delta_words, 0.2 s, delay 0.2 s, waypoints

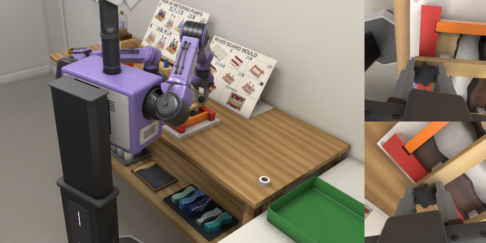R 120 866 1665, 0 100 0, -97 0 -23, 34. L -111 866 1654, 0 100 0, 84 0 55, 34. Base. Camera 958, 2 51 86, 100 -4 0

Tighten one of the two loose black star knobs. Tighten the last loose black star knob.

R right 0 tipaway 0 open 10 L right 0 open 10 B500500500
